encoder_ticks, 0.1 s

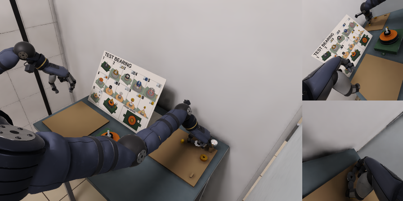R joints 49 12 -4 36 -24 -69 70, 683 -428 840, 0 0 -100, 35 -94 0, 18, tips 17 22 107, 18 65 108, 6 45 65, -10 42 58, -22 41 52. L joints 29 48 -27 120 58 -77 5, 485 195 1012, 0 0 -100, -77 63 0, 43, tips 15 -18 124, 24 -76 125, 7 -75 125, -10 -40 66, -21 -39 59. Torso joints 780. Base. Camera 19 -510 1568, 70 37 -62, 51 -86 6
2605,2184,2004,2454,1777,1259,2849,18,17,22,107,18,65,108,6,45,65,-10,42,58,-22,41,52,2378,2591,1735,3416,2704,1171,2104,43,15,-18,124,24,-76,125,7,-75,125,-10,-40,66,-21,-39,59,780,0,0,2048

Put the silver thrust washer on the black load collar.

2595,2186,2009,2512,1783,1215,2825,3,17,24,105,19,60,106,6,45,65,-11,42,57,-21,41,52,2378,2590,1735,3416,2704,1171,2104,43,15,-18,124,24,-75,125,7,-75,125,-10,-40,66,-21,-39,59,780,0,0,2048
